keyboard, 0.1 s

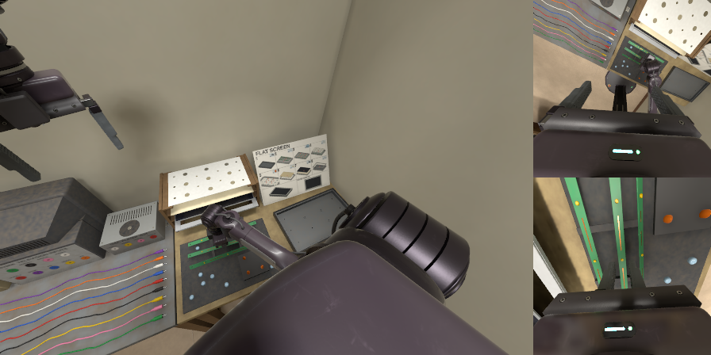R -185 753 321, 0 100 0, 32 0 -95, 24. L -328 201 237, 0 100 0, 73 0 68, 110. Base. Head -43 47. Camera 805, 0 73 68, 100 0 0

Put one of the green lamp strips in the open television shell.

R> f8
